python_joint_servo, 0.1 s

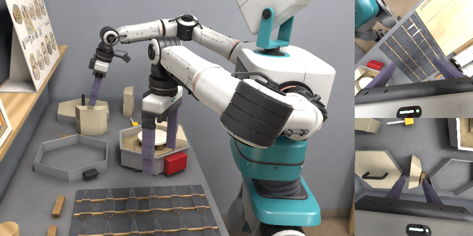R joints 110 35 -120 63 -71 67 16, 650 -303 1009, 25 3 -97, -13 99 0, 58. L joints 121 55 -102 121 -67 93 -136, 360 220 1077, 0 0 -100, 35 94 0, 128. Torso joints 391. Base. Camera 342 937 1493, -2 -92 -40, -100 -1 7
right.servo_j([1.918, 0.610, -2.101, 1.098, -1.241, 1.177, 0.274])
right.gripper.move(0.058)
left.servo_j([2.116, 0.963, -1.776, 2.120, -1.178, 1.620, -2.367])
left.gripper.move(0.128)
torso.move(0.391)
base.move(0.000, 0.000, 0.000)

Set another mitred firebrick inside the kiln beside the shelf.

right.servo_j([1.908, 0.605, -2.099, 1.091, -1.243, 1.170, 0.270])
